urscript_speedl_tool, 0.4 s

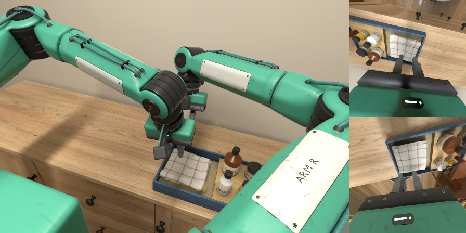R 56 393 484, -1 96 -28, 95 -8 -31, 26. L 25 391 387, 17 96 23, -94 9 32, 26. Base. Camera 561, 4 58 81, 100 -7 0

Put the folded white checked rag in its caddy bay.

speedl(in_tool([-0.046, -0.078, -0.077, 0.16, 0.00, -0.05]), a=5) # right
rq_move(195) # right
speedl(in_tool([0.000, 0.080, -0.091, -0.15, 0.01, 0.03]), a=5) # left
rq_move(196) # left
set_base([0.000, 0.000, 0.000])
